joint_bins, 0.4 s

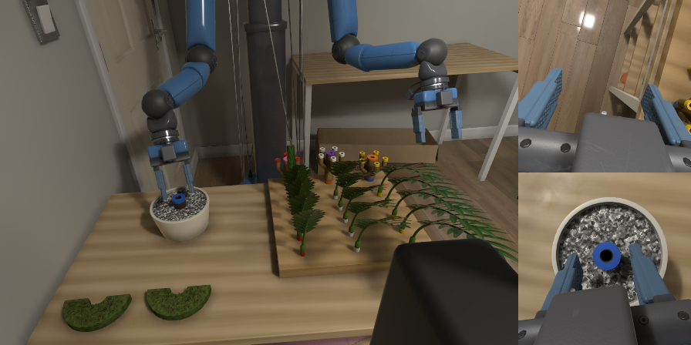R joints 18 13 79 17 -65 -34, 611 -326 804, 51 11 -85, 22 -98 0, 56. L joints 24 7 97 11 -76 -22, 555 383 855, 50 2 -87, 3 -100 0, 94. Torso joints 702. Base. Camera 1266 -165 1264, -84 6 -55, 11 99 -6

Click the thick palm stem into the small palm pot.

113 112 165 121 111 143 255 128 128 127 128 128 128 255 128 128 128 128
